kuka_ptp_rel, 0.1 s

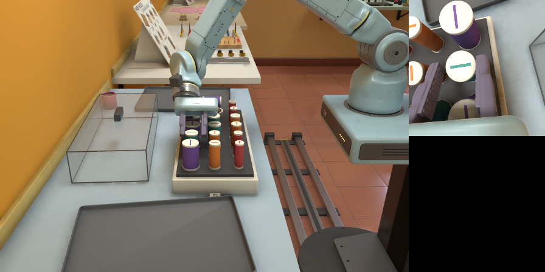R joints -7 51 4 96 56 61 25, 603 246 113, 1 80 -60, 100 0 1, 39. Torso joints 524. Base. Camera 546 1113 514, 1 -90 -43, -100 -1 0

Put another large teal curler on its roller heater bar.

GRIP(45.2)
